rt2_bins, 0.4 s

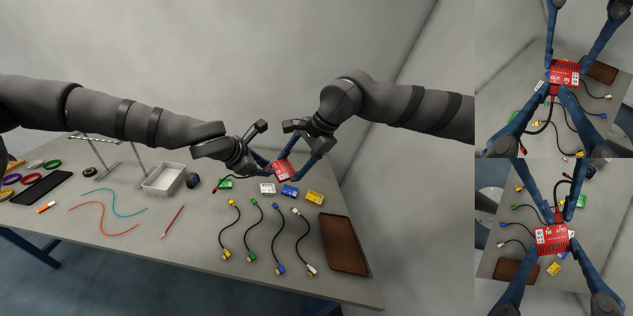R 519 -175 290, 20 25 -95, 91 31 28, 68. L 517 -100 288, 41 -62 -67, -91 -31 -27, 18. Camera 107 -2 641, 80 -1 -61, -2 -100 0

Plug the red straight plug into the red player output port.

0 129 124 130 128 127 125 134 126 132 129 130 129 129 255
